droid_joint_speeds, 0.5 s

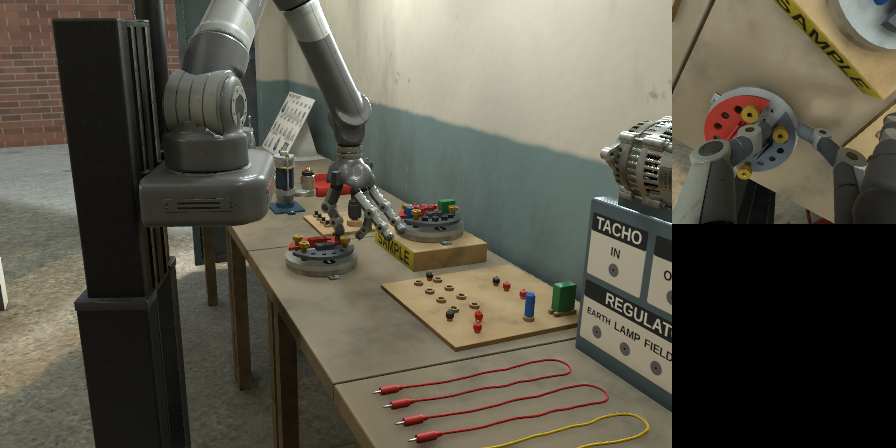R joints -75 39 -24 121 26 31 54, 323 365 893, 0 -1 -100, 81 -59 1, 34, tips 0 -30 176, 30 125 157, 0 28 178, -30 125 157. Torso joints 844. Base. Camera 256 -1108 1353, 2 96 -29, 100 -3 -1

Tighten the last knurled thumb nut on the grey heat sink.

[0.03, 0.02, 0.07, 0.07, 0.09, -0.13, -0.01, 0.88, 0.000, 0.011, -0.002, 0.000, -0.002, 0.001, 0.000, -0.011, -0.003, 0.000, -0.002, 0.000, 0.000, 0.000, 0.000, 0.000]
